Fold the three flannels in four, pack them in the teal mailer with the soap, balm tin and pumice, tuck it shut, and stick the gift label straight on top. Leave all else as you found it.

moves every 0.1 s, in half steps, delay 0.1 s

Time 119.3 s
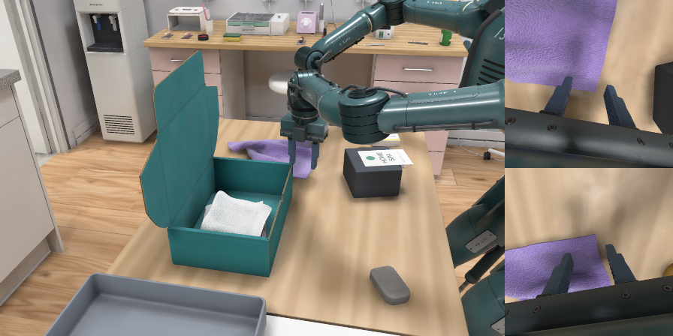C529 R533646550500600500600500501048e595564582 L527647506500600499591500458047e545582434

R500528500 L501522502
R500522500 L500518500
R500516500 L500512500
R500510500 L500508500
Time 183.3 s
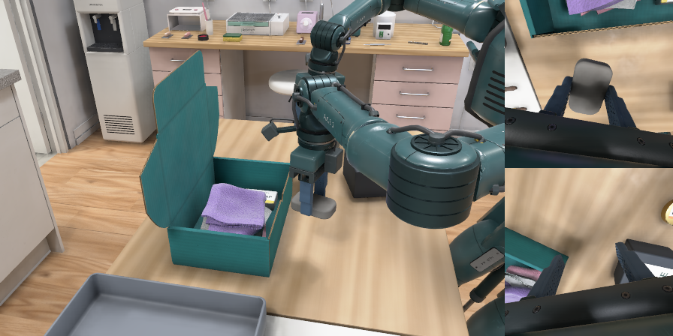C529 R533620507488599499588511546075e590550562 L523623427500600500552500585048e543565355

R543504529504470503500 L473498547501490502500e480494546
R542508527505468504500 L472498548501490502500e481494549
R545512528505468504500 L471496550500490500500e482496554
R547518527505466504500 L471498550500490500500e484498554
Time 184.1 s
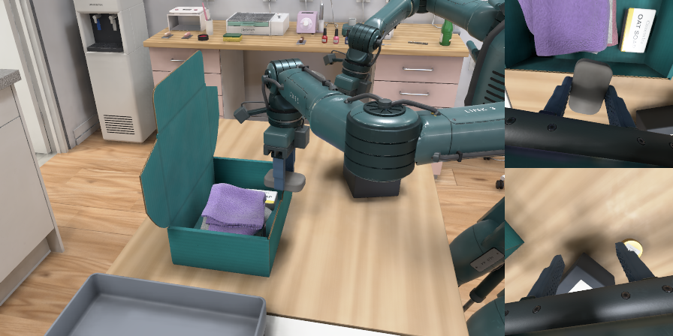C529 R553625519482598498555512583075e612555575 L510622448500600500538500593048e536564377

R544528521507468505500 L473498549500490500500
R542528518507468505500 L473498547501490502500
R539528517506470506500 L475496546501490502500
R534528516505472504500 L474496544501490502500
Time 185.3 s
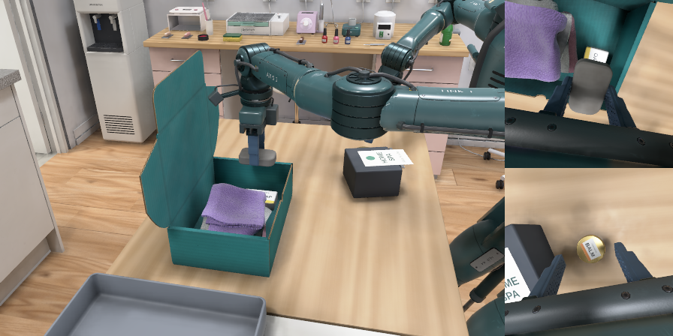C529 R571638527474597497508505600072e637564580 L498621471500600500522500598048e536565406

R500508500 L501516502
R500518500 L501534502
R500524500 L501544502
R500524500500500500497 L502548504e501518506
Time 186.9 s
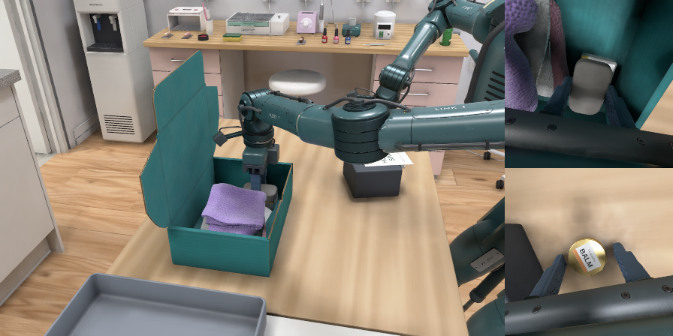C529 R571651527474597497508505600069e631567579 L498645472500600500522500598048e538577409

hold
hold
R500500500500500500496 L500500500500500500510
L500500500500500500507
R500500500500500500496
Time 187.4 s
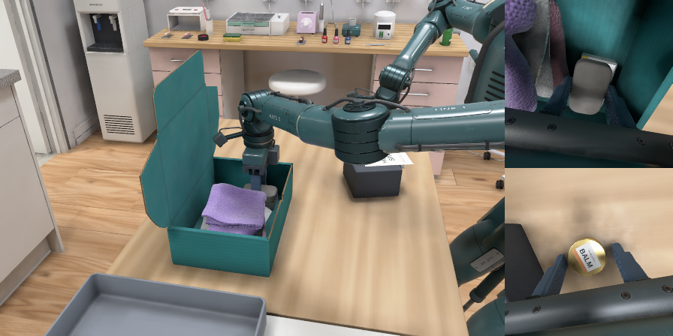C529 R571651527474597497508505600065e631567579 L498645472500600500522500598053e538577409

hold
R500500500500500500496
hold
R500500500500500500496
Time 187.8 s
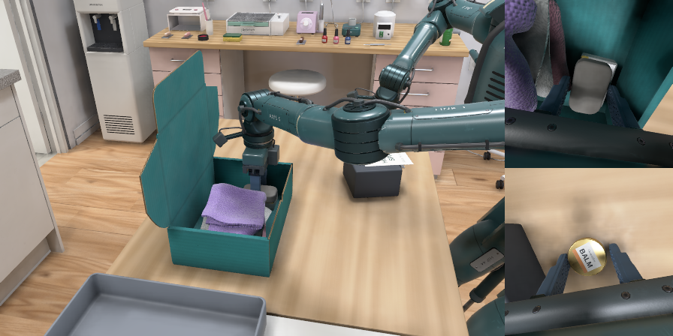C529 R571651527474597497508505600058e631567579 L498645472500600500522500598055e538577409

hold
R500500500500500500496
hold
R500500500500500500496
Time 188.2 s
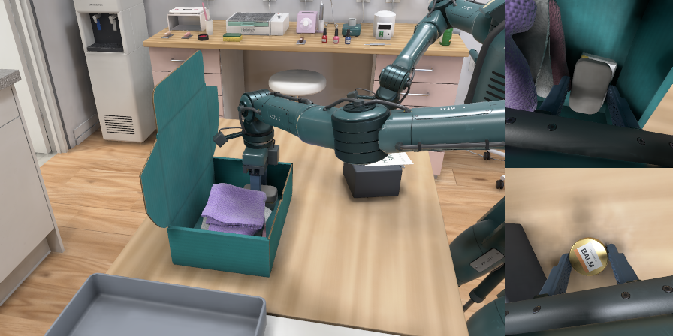C529 R571651527474597497508505600052e631567579 L498645472500600500522500598055e538577409

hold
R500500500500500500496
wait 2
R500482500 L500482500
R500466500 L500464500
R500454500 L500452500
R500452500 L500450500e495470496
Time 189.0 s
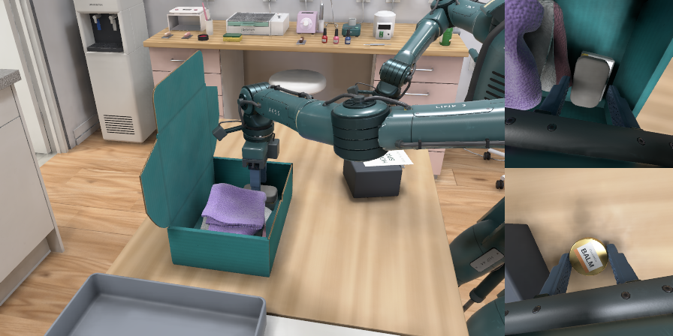C529 R571647527474597497508505600052e633566580 L498640472500600500522500598055e537576408

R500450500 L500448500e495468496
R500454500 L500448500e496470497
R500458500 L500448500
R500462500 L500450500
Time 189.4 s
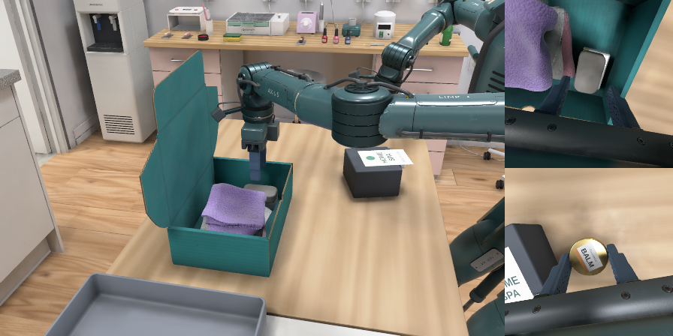C529 R571636527474597497508506600052e637564580 L498629472499600500522500598055e536569407

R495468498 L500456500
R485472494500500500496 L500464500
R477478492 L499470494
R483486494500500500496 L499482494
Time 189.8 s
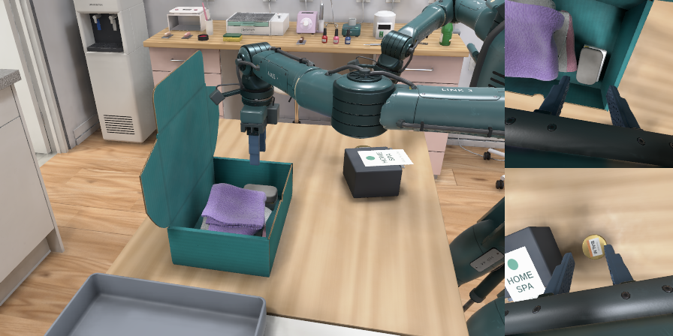C529 R569629526474597497508505600045e637563580 L498620472499600500522500598055e536565407

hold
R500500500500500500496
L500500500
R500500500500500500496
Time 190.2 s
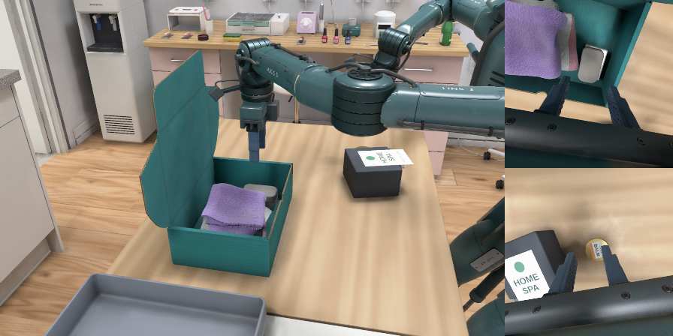C529 R567628526474597497508505600037e634562580 L498618471500600500522500598055e536564406

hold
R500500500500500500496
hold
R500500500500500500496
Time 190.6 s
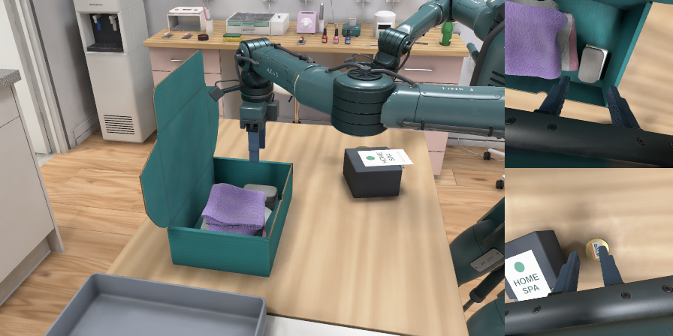C529 R567628526474597497508505600029e634562580 L498618471500600500522500598055e536564406

hold
R500500500500500500496
R500502500500500500524 L500498496
R504510503502498499500 L497492479502502504500
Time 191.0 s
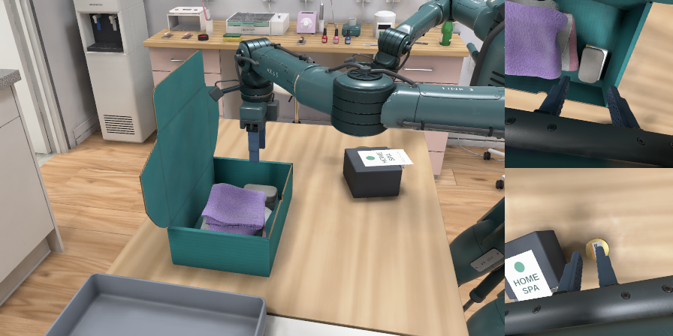C529 R567628526474597497508505600021e634562580 L498618471500600500522500598055e536564406

R507520505504498500532 L495486462502504508500
R507524505504498500500 L491482450503506510500
R507526505504498500521 L489480447503508510500
R507530508504498500500 L490480444503508510500
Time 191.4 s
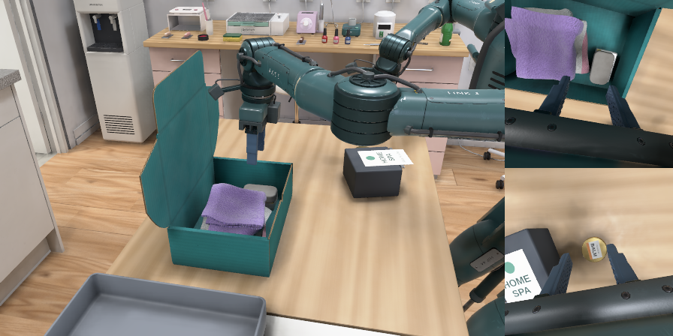C529 R569632527474597499506503600056e634563580 L496615462494600502525499597055e535562396

R506530506504498500511 L489480442503508510500
R505530504503498501500 L488480441504508511500
R503528501 L487480439504508511500e510484428
R503528501 L486480437504508511500e513488429
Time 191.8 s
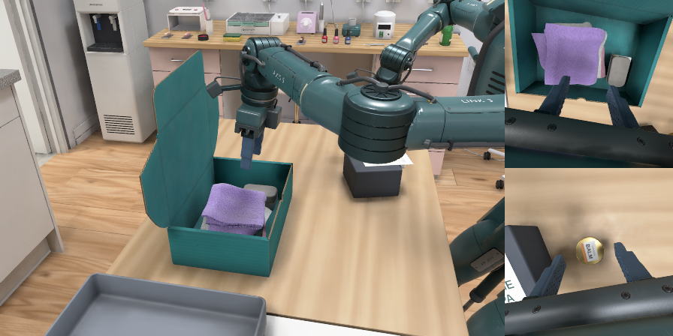C529 R570639528474597501505500600072e634565580 L494611450486599506531499595055e535561381

R500528500 L485480440506510511500e515494432
R500528500 L485484440506510511500
R500530500 L484486442504508511500
R500528500 L486486446505508513500
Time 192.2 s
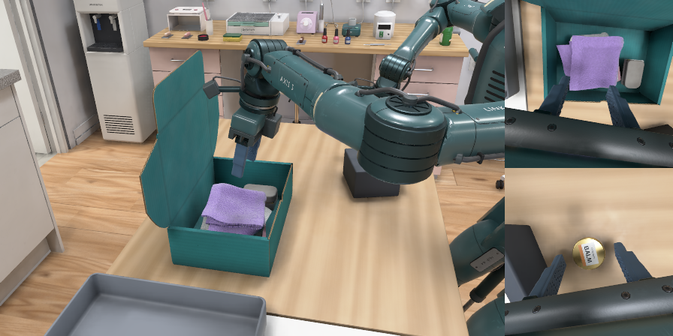C529 R570645528474597501505500600072e632566580 L491607437478597511538498593055e538559366

R500526500 L486488450505510513500
R500520500 L485492451504510511500
R500518500 L481492453506510511500
R500514500 L478492455506510511500
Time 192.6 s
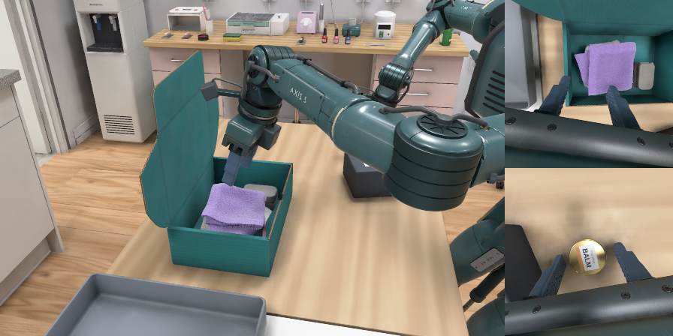C529 R570650528474597501505500600072e630567579 L488605426470594516544499590055e543560355

R500510500 L475492454507510512500
R500506500 L473492455507510512500
R500504500 L471492456507512512500
L468494458507512512500
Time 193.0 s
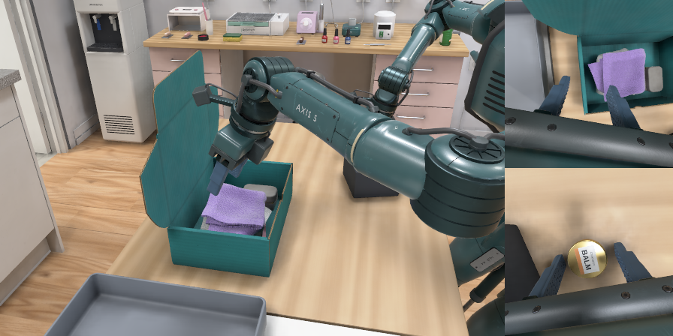C529 R570652528474597501505500600072e629568579 L482603417463590524552498586055e549562346

L466494459507512512500
L465494462508512514500e518502479
L466494464509510511500
L467494466509510511500
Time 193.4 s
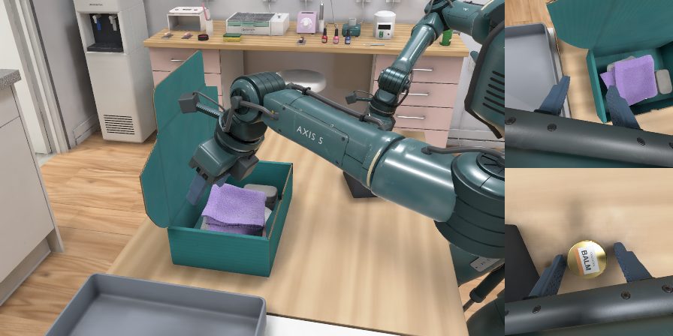C529 R570652528474597501505500600072e629568579 L474601407457584533560499580055e554564339

L469496469506510511500
L471496473506510511500
L473496476505510509500
L475498480507508508500
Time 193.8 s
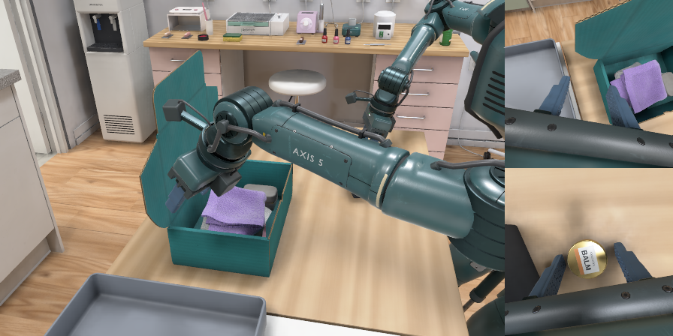C529 R570652528474597501505500600072e629568579 L468600402454579540565500576055e555565338

L480498484506506506500
L488498491
hold
L501500502
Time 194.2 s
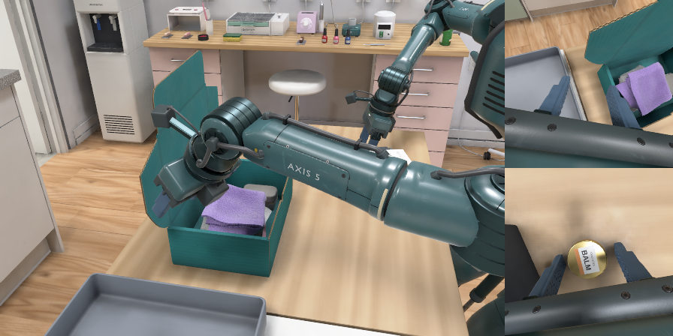C529 R570652528474597501505500600072e629568579 L465600399453577544568500573055e556566337

hold
R500500500500500500492
hold
R500500500500500500492
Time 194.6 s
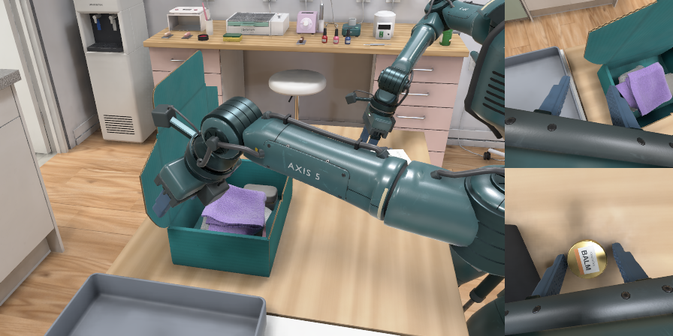C529 R570652528474597501505500600064e629568579 L465600399453577544568500574055e556566337

hold
R500500500500500500492
hold
R500500500500500500492
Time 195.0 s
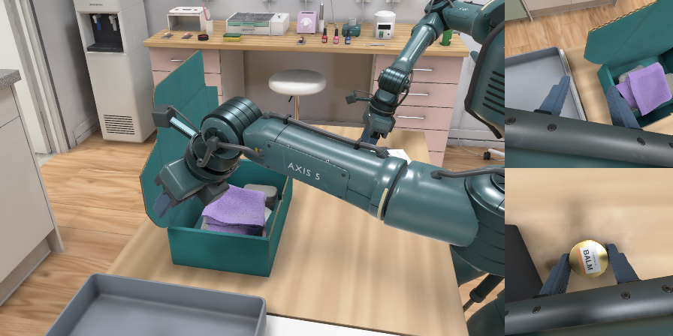C529 R570652528474597501505500600053e629568579 L465600399453577544568500574055e556566337

hold
R500500500500500500492
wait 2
R500488500
R500474500
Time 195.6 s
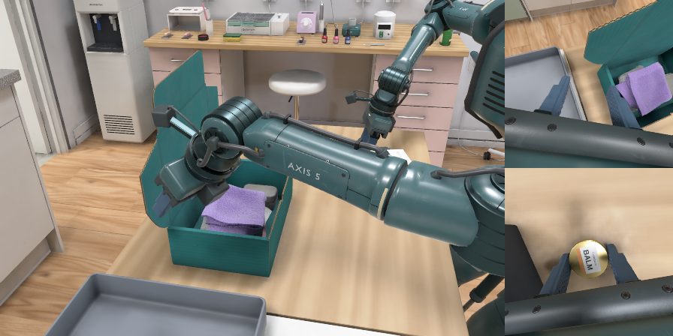C529 R570652528474597501505500600052e629568579 L465600399453577544568500574055e556566337

R500466500
R500464500
R500462500
R500462500
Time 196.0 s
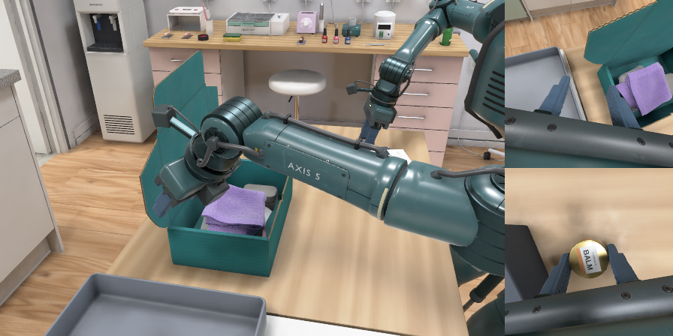C529 R570645528474597501505500600052e632567580 L465600399453577544568500574055e556566337

R500462500
R500466500
R495468498
R488470495
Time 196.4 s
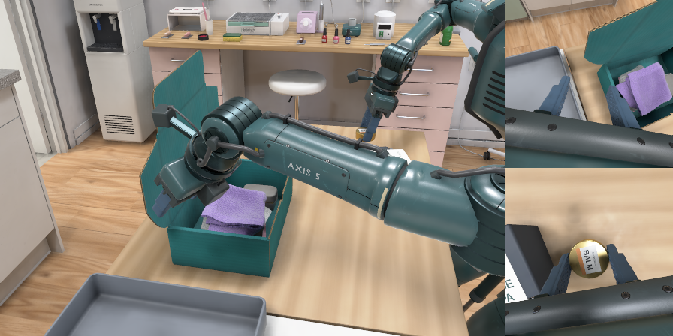C529 R570637528474597501505500600052e635565580 L465600399453577544568500574055e556566337

R479470491e474484498 Le499500498
R469472490
R460470486
R452470483
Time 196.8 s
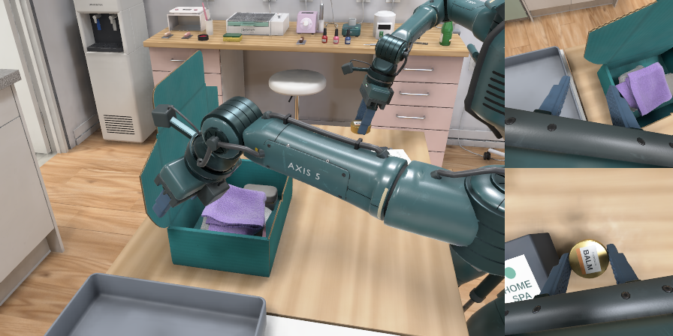C529 R565631526474597501505500600052e630562579 L465600399453577544568500574055e556566337

R447472479
R442472477
R439474477
R436478476
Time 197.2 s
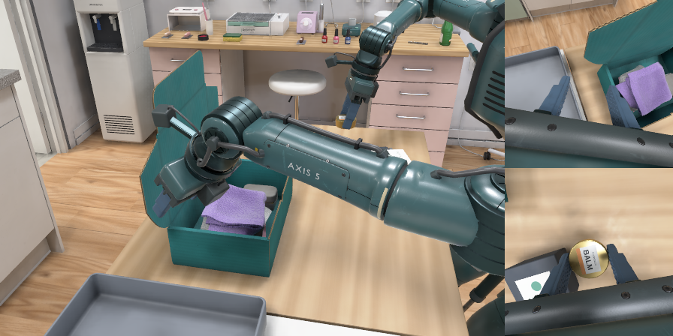C529 R553625522474597501505500600052e618559577 L465600399453577543568500574055e556566337

R437482473e434480472
R439484472e438482470
R440488474e446486473
R444492474
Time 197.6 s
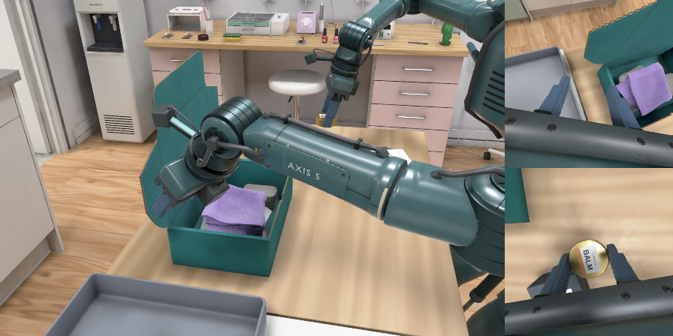C529 R539621516474597501505500600052e604555571 L465600399453577543568500574055e556566337

R446496473
R446500468
R443500467
R441500464
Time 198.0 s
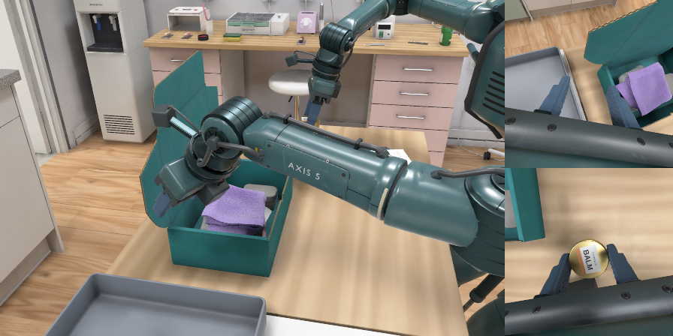C529 R528621509474597501505500600052e593554565 L465600399453577543568500574055e556566337

R442502461
R440502458
R437502457
R437502457
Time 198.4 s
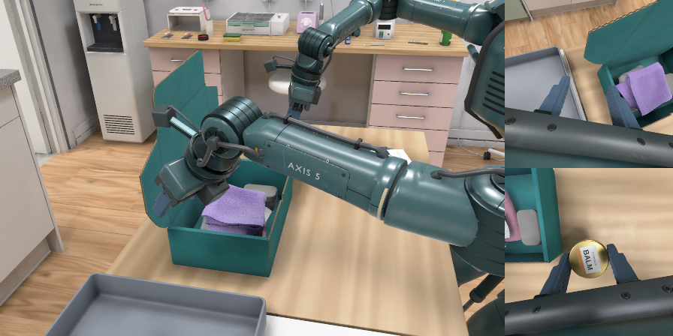C529 R515621501474597501505500600052e582554555 L465600399453577543568500574055e556566337

R439502456
R441502455
R441502455
R442504457
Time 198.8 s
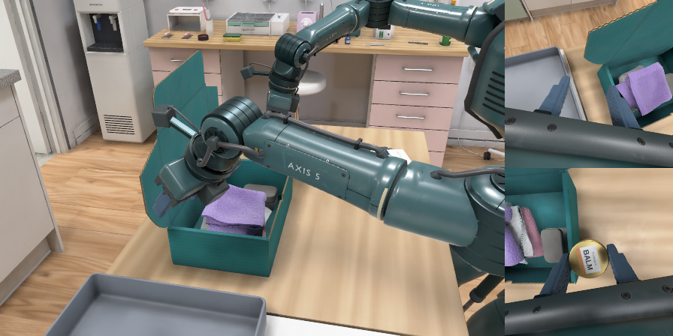C529 R500622490474597501505500600052e570557539 L465600399453577543568500574055e556566337

R445504458
R447504458
R451504461
R455504463
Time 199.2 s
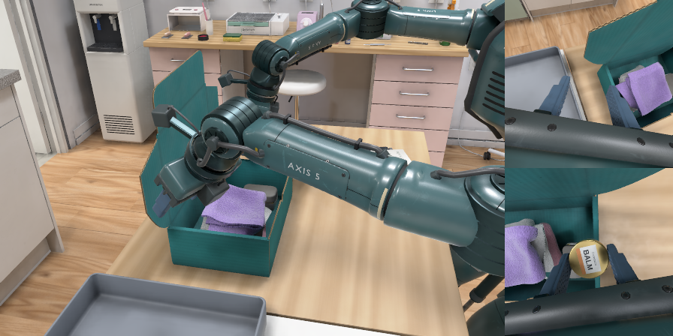C529 R490623482474597501505500600052e564559528 L465600399453577543568500574055e556566337

R461504467
R467504473
R480502484
hold
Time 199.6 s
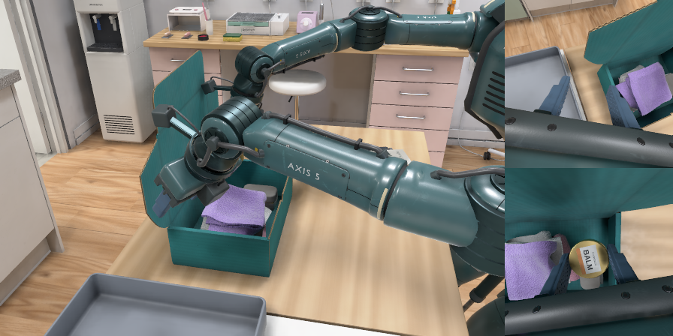C529 R482623475474597501505500600052e561563512 L465600399453577543568500574055e556566337

hold
hold
R497518499
R495536498
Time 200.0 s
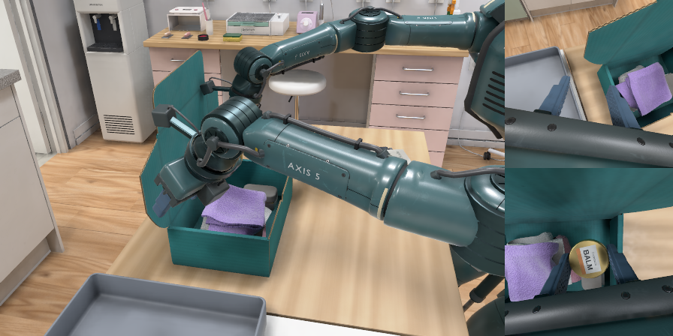C529 R481624475474596501505500600052e561563512 L465600399453577544568500574055e556566337

R493548499
R493548499
R495550498
R494550497
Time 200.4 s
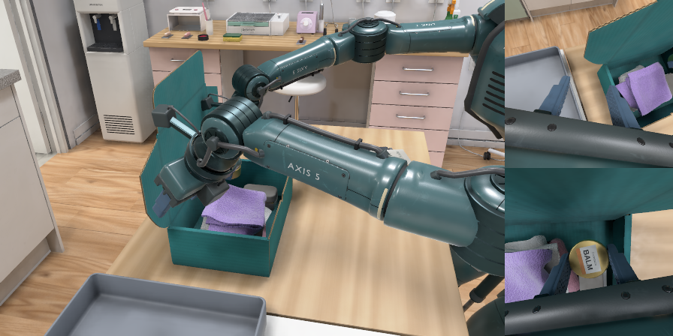C529 R480634475474596501505500600052e560568509 L465600399453577544568500574055e556566337

R493546499
R495542498
R496536500
R497532499
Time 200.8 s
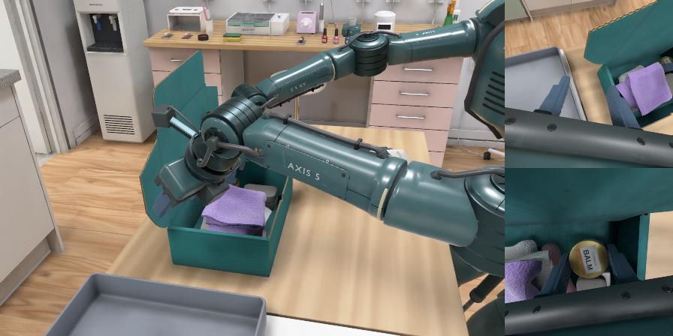C529 R479644475474596501505500600052e560574505 L465600399453577543568500574055e556566337

R500526500
R500518500
R500514500
R500510500
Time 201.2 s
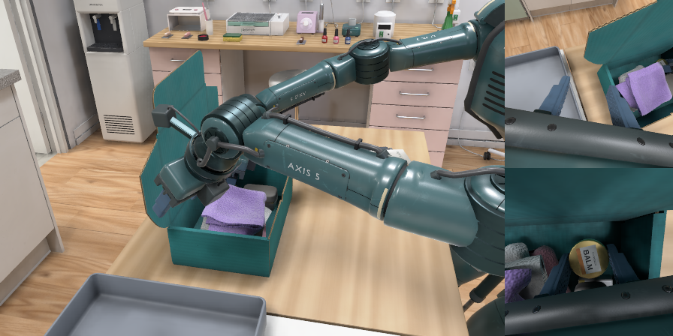C529 R479649475474596501505500600052e561578502 L465600399453577544568500574055e556566337

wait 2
R500500500
hold
R500500500499500498510
R500500500499500498506
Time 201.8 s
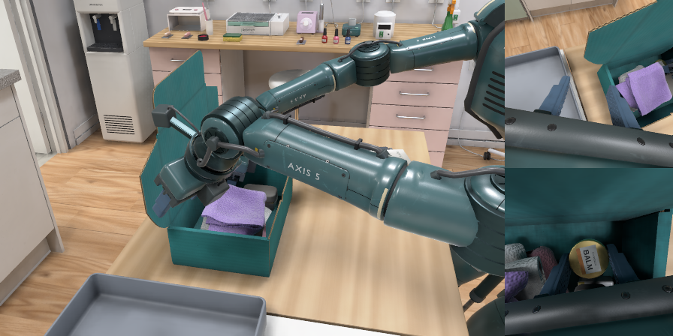C529 R479650475473596501505500600052e561579501 L465600399453577544568500574055e556566337

hold
hold
hold
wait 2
R502484499
